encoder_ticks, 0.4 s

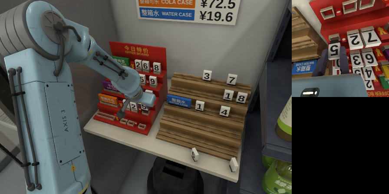R joints -37 36 -27 117 39 17 -28, 554 128 109, 33 0 -94, 0 100 0, 30. Torso joints 575. Base. Camera 78 -176 678, 63 36 -69, 41 -91 -11
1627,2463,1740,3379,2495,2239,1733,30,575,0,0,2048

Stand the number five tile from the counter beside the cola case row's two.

1640,2470,1759,3381,2507,2222,1729,20,575,0,0,2048
